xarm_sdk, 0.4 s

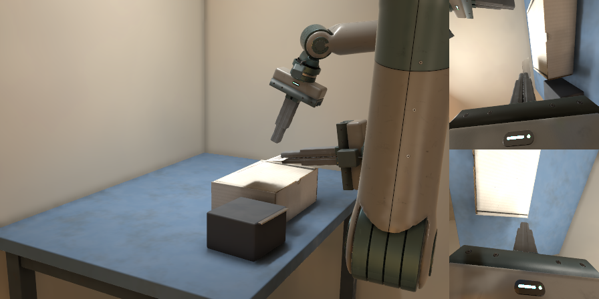R 714 71 148, 30 21 -93, 75 54 37, 0. L 480 179 158, 83 54 -17, -14 -9 -99, 0. Base. Camera -422 738 412, 89 -41 -22, -42 -91 0
right.set_servo_cartesian([714.2, 70.7, 147.9, 158.1, 0.2, 125.5])
right.set_gripper_position(0)
left.set_servo_cartesian([480.1, 179.1, 157.8, -99.6, 0.4, -56.9])
left.set_gripper_position(2)
base.move(0.0, 0.0, 0.0)

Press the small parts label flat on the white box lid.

right.set_servo_cartesian([678.2, 121.8, 143.2, 158.1, 0.1, 125.0])
right.set_gripper_position(1)
left.set_servo_cartesian([567.8, 132.1, 134.4, -100.1, 0.1, -55.9])
left.set_gripper_position(3)
base.move(-0.1, 0.2, 0.0)
